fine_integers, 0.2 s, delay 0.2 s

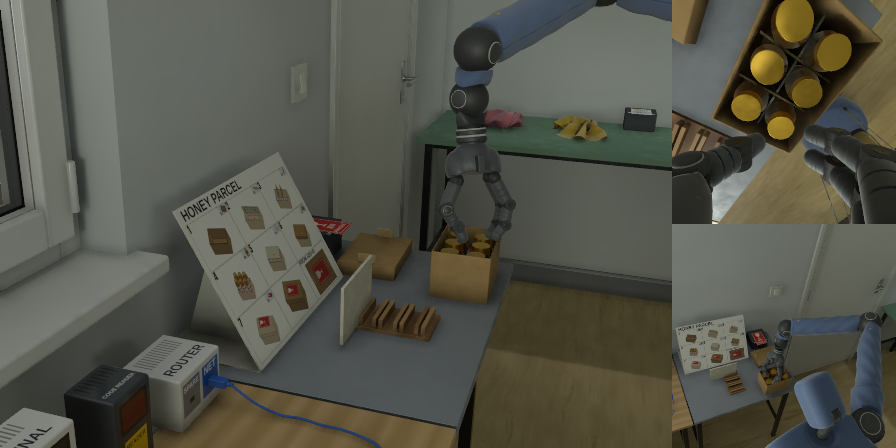R 672 -140 140, -18 16 -97, -82 -57 6, 42, tips 0 -32 177, 15 31 178, -15 34 178. Base. Camera 349 1289 661, 38 -86 -33, -91 -41 2
67165,-14034,14007,-27049,14316,3723,4208,0,-3203,17658,1517,3103,17776,-1517,3408,17837,0,0,0

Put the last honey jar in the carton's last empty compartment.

67437,-14148,19003,-28459,12692,3318,4449,0,-3378,17654,1517,3242,17771,-1517,3332,17833,2,0,-2
